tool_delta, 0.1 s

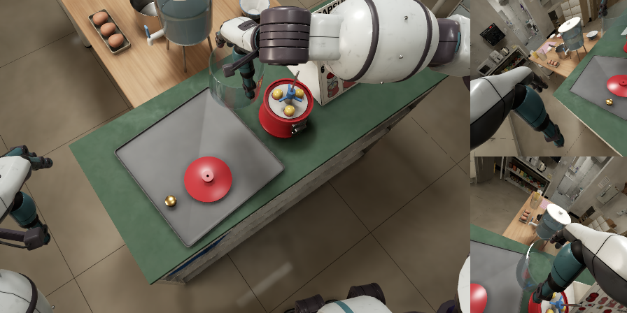R 27 673 478, 0 100 1, -41 -1 91, 119, tips 23 -14 151, 30 136 151, 6 131 154. L -335 636 155, 0 100 0, 21 0 -98, 119, tips 21 14 152, 30 -130 154, 6 -130 154. Camera 962, 3 93 36, 100 -3 0

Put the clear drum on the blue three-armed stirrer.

R463486463501500500493t499523503i499476506m500487501 L500500500500500500500
